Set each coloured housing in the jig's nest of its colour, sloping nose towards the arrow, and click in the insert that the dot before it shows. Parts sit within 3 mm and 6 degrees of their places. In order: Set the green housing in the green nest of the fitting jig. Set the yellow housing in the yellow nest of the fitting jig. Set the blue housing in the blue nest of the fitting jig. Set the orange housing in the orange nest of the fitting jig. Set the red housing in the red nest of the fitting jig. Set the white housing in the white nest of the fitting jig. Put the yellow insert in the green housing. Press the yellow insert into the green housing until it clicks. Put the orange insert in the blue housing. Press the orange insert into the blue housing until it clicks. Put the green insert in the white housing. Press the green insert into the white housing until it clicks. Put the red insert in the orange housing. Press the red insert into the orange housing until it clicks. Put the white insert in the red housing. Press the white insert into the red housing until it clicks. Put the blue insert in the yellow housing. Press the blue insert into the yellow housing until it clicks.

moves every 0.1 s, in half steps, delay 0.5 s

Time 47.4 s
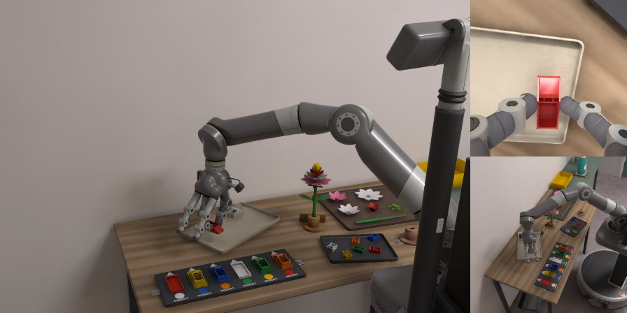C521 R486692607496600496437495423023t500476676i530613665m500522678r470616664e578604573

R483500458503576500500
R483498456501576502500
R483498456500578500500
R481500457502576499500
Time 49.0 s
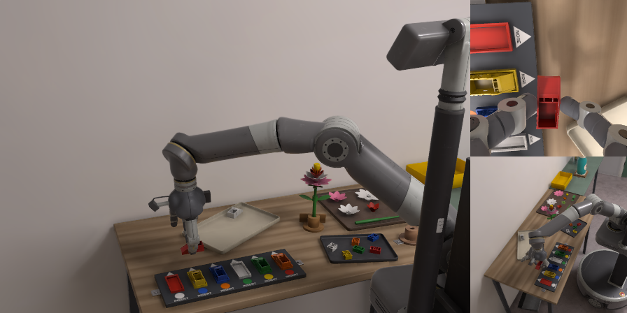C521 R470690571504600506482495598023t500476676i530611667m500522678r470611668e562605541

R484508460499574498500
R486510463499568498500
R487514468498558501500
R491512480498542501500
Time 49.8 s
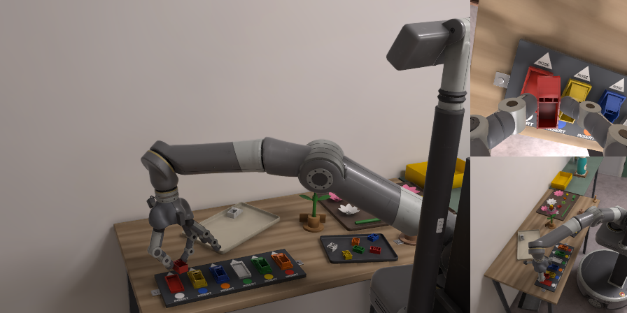C521 R463692552509599496583494555023t500476676i530611667m500522678r470611668e552617533

R501500502500500500500
hold
R500508500
R499524498499500498500
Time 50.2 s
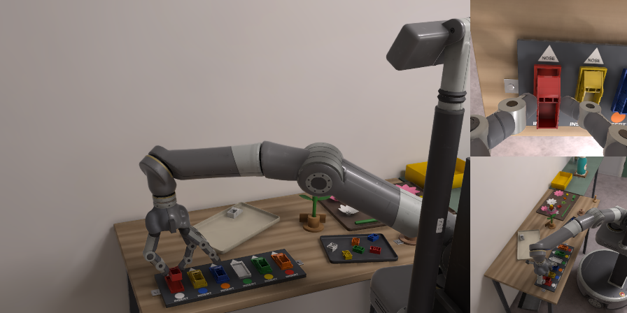C521 R461694548508599494593495536023t500476676i530611667m500522678r470611668e552618531

R499532496499500496500
R499526498
R500514500
R501506504
R501502502505502504500
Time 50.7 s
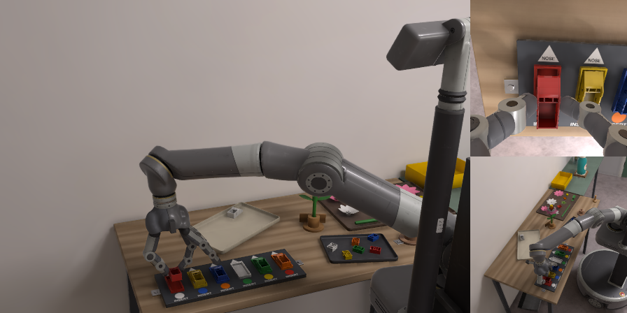C521 R461695548508599493593495535023t500476676i530611667m500522678r470611668e552618531

R502502496513502505500
R504500495516500506500
hold
hold
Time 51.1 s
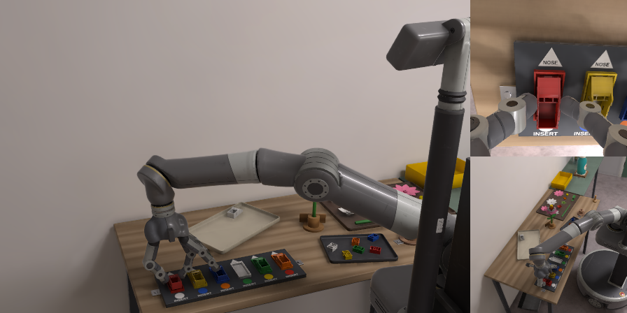C521 R461700548510599493593493535023t500476676i530611667m500522678r470611668e550622531

hold
R500500500
Rt500501500m500498499
R500502500t500501500m500499500
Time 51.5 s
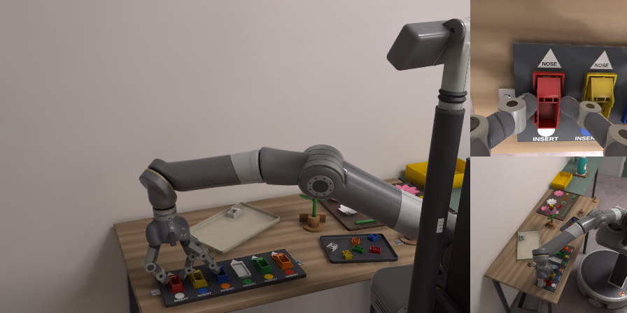C521 R461701548507600501594493534023t500476676i530611667m500522678r470611668e552617527

Rt500498500m500502500
Rt500497500m500503500
Rt500495500m500504500
Ri500501499m500504500r500501499
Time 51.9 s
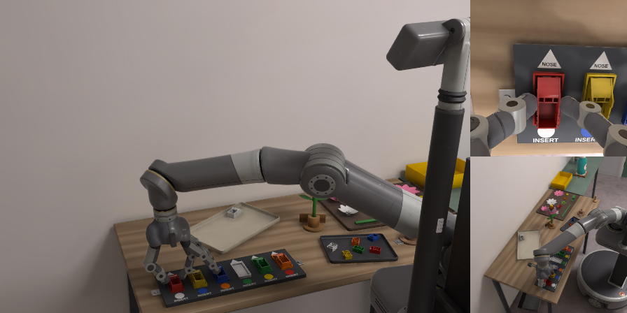C521 R461701548506600501594493534023t500476676i530611667m500522678r470611668e552617527

Ri500507495r500507495
R500494500i500510493r500511492
R500482500i500511492
R502470503r500508494
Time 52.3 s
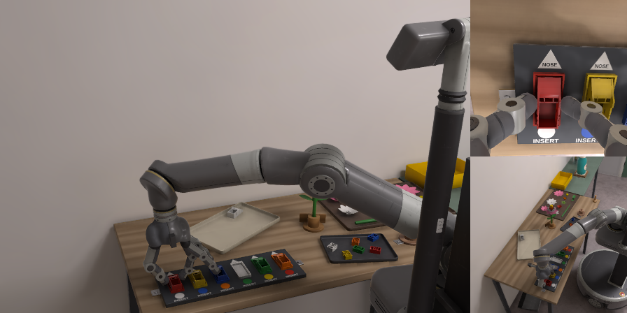C521 R461701548506600501594493534026t500474676i530611667m500524678r470611668e552617527

R505460511500502500500i500504496
R511458526500506500500i500503498r500503497
R520466549501512502500r500501499
R529480572503516500500
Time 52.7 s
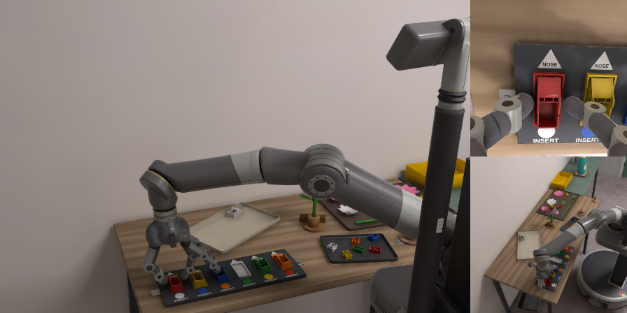C521 R461701548507600501594493534034t500471676i530616663m500528678r470616664e552617527

R537490594503520500500r500504496
R540500604503524500500r500504497
R542500607506526501500
R544500606506526501500r500502498
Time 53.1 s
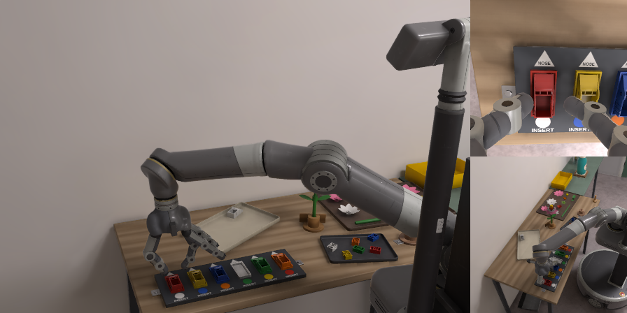C521 R462693551506600502594494532034t500470676i530623658m500528678r470624658e554615528

R544498606506526501500
R543498609506524501500
R542500607504524499500
R541502606504524499500
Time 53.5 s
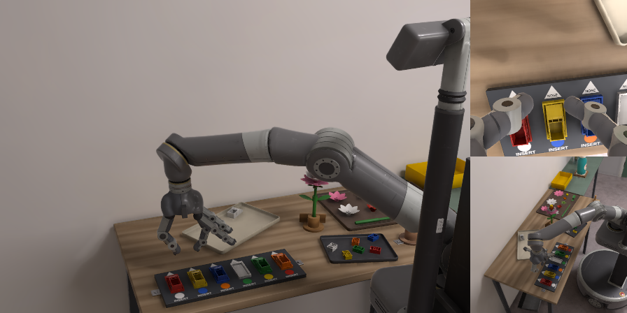C521 R470690570506600503598494517034t500470676i530625657m500528678r470623659e558609534

R542500607504526499500
R542498607504526499500
R542500607506524498500
R541504606506524498500
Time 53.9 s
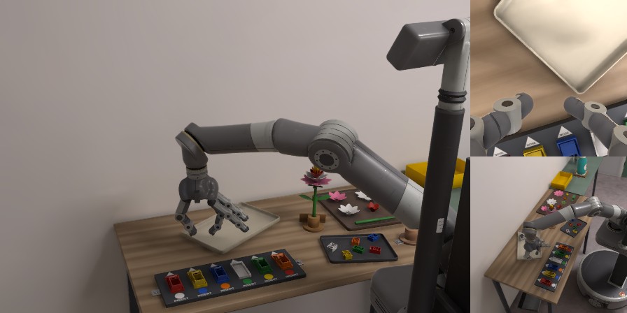C521 R479690595506600505600495497034t500470676i530625657m500528678r470625657e560607542

R542510607506524501500
R540518601506524501500
R535524591504520499500
R526524567503516498500
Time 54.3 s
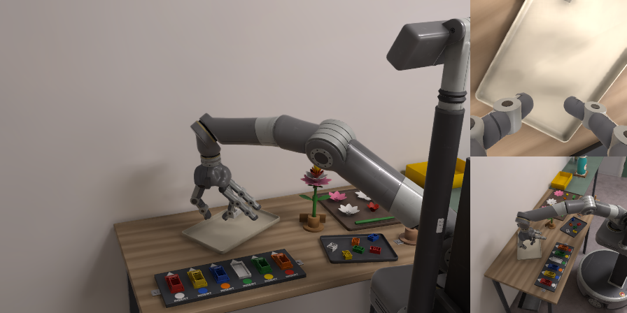C521 R489690619508599507597494477034t500470676i530625657m500528678r470625657e560611553

R518520546503510500500
R509510523503504500500
R503502508
hold
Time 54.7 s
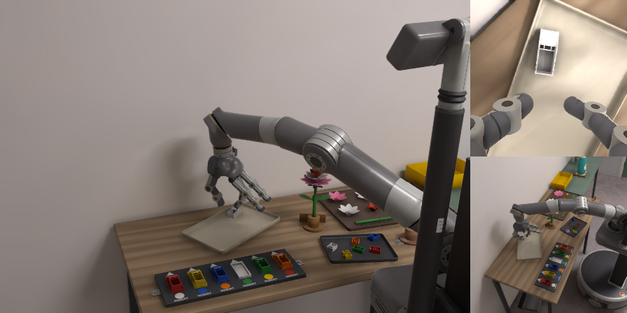C521 R498692642510599509591495459034t500470676i530625657m500528678r470625657e561619566

R500500500
hold
R500504500
R500512500
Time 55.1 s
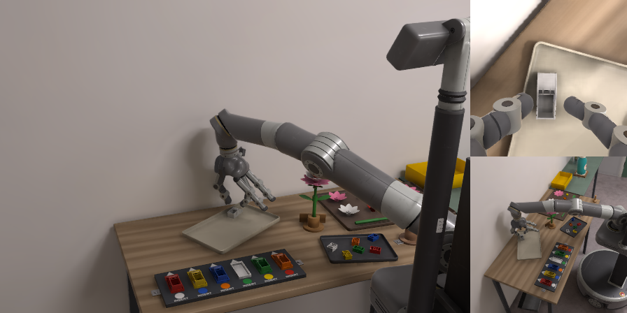C521 R502697653511599509587495451034t500470676i530625657m500528678r470625657e561626574

R502516499
R502514499
R508506494
R521502488
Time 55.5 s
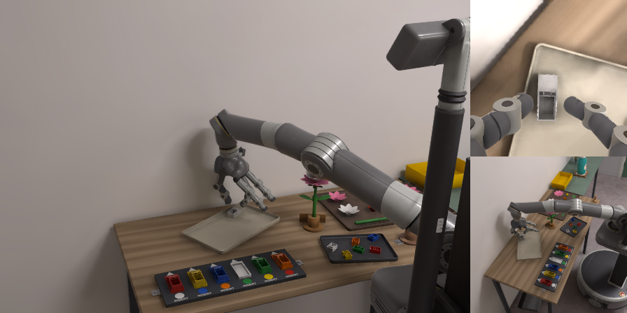C521 R502697654511599510587495451034t500470676i530625657m500528678r470625657e561627575

R528498485
R527498486
R513502494
R495506503
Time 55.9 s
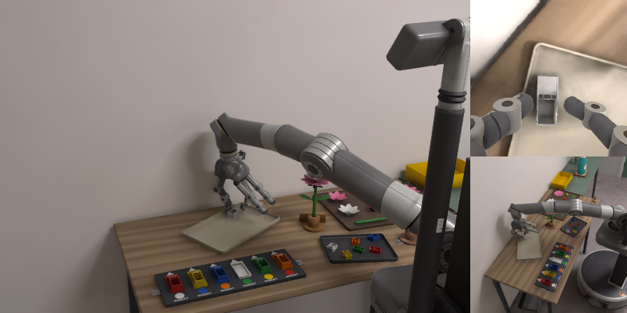C521 R502700654511599510587495451034t500470676i530625657m500528678r470625657e561627574

R489512508
R493514505
R497510500
hold
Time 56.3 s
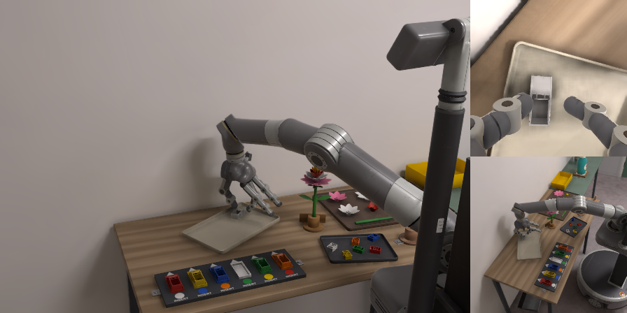C521 R508700651511599510587495452034t500470676i530625657m500528678r470625657e563619569

hold
hold
R500500500t500504500m500495500
R500502500t500505500
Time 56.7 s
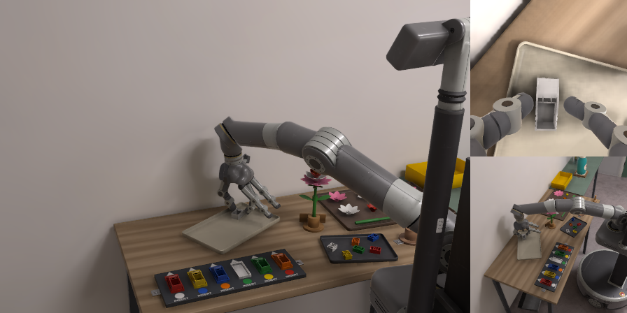C521 R506703652512599510587495451034t500470676i530625657m500528678r470625657e562621570

Rm500495500
Rt500505500m500495500
Rt500502500i500499501m500496499r500498501
Rt500502499i500496504m500495498r500494505
R501498502t500503499i500494505m500494498r500493506
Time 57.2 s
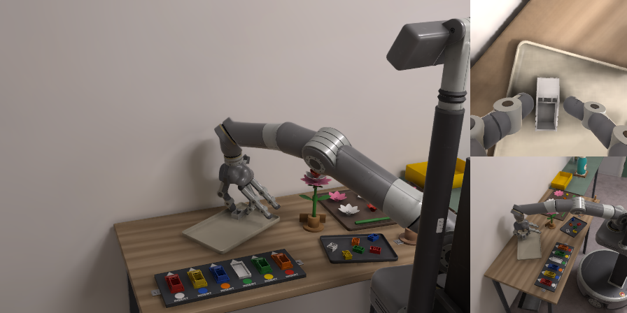C521 R506703651511599510587495451031t500472676i530625657m500526678r470625657e562621570

R501488502i500494505r500494505
R502474499t500504499m500496499r500493505
R502458496r500493505
R500448490498498501500i500501499r500494504
R498454470498492501500
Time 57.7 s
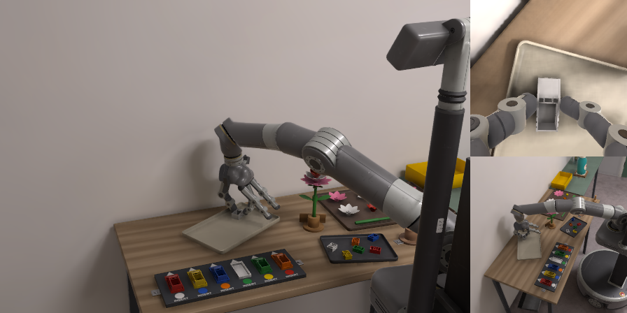C521 R506703651511599510587495451023t500475676i530624658m500522678r470623658e562622570

R499466444498484501500
R500482417498476501500
R500494397497472500500
R499500385497468500500
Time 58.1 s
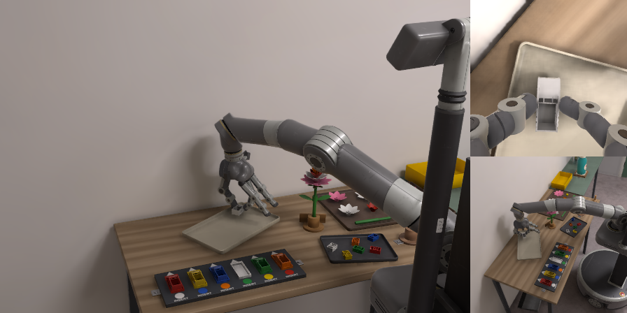C521 R506698651511599510587495451023t500475676i530615665m500522678r470614665e562620570

R500498382497466500500
R501498381494468499500
R500500382494468499500
R500500382496466498500
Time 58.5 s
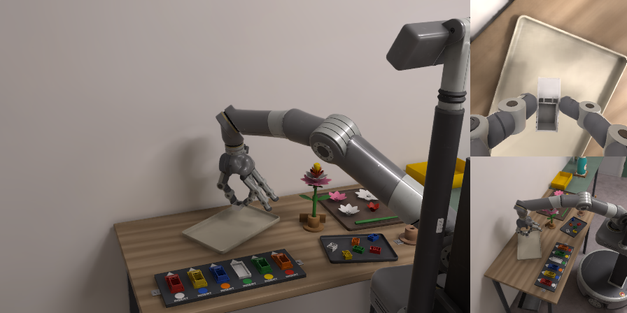C521 R506690640509599510593496462023t500476676i530613667m500522678r470611667e566608560

R499498381496466498500
R499502381494468499500
R500508382494468499500
R501512394496470498500
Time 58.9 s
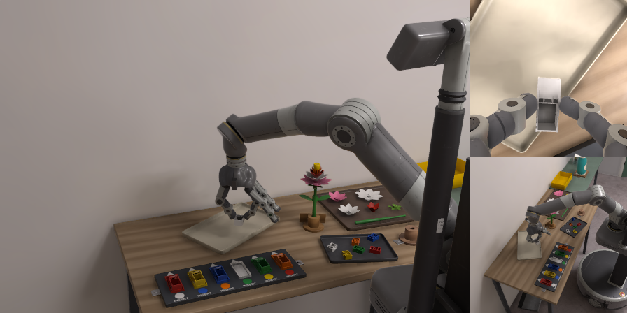C521 R506690613506599510599496487023t500476676i530612667m500522678r470611667e573594544

R498512411497474500500
R498512438497482500500
R501508463497490500500
R500504483
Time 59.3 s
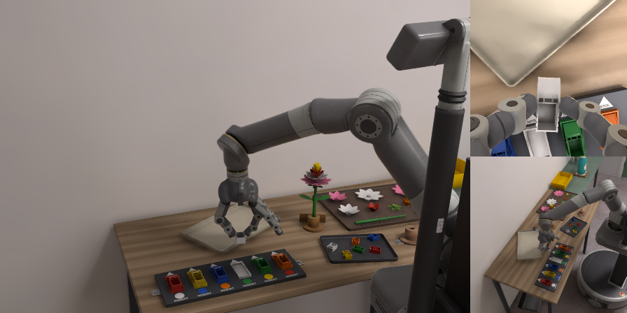C521 R506691587504600508599495513023t500476676i530612667m500522678r470611667e582586533

hold
R500500500
hold
R500502500
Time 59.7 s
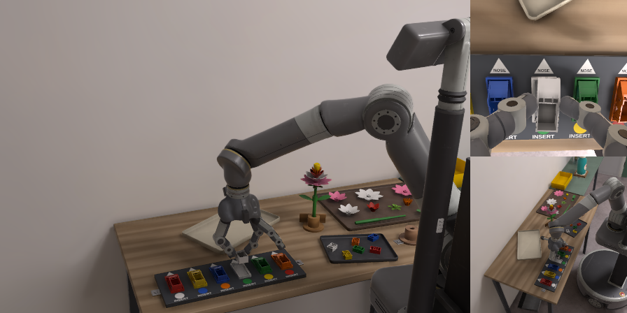C521 R505693567503600507594495533023t500476676i530612667m500522678r470611667e586582528

R502516499500498500500
R502530499498496501500
R500530500
R501520502
